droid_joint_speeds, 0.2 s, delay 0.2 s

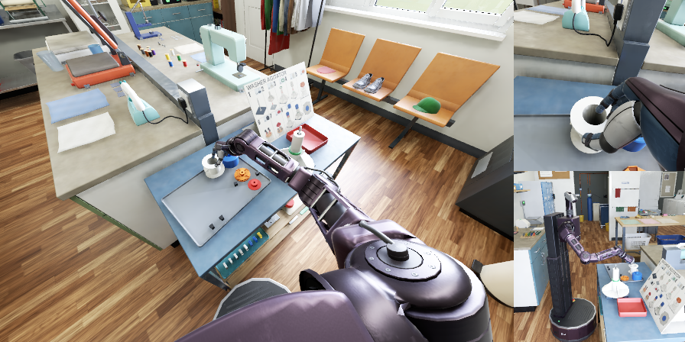R joints 43 25 -41 82 47 -55 43, 607 -42 916, -1 53 -85, 100 2 0, 20, tips 12 16 104, 13 62 105, 5 36 63, -8 34 56, -18 32 50. Torso joints 707. Base. Head -22 51. Camera 122 -30 1422, 58 -23 -78, -37 -93 0

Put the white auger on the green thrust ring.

[-0.10, -0.08, -0.04, -0.20, -0.05, 0.21, -0.11, 0.74, 0.000, 0.000, 0.000, 0.000, 0.000, 0.000, 0.000, 0.000, 0.000, 0.000, 0.000, 0.000, 0.000, 0.000, 0.000, 0.000, 0.000, 0.000, 0.00, 0.00, 0.00]
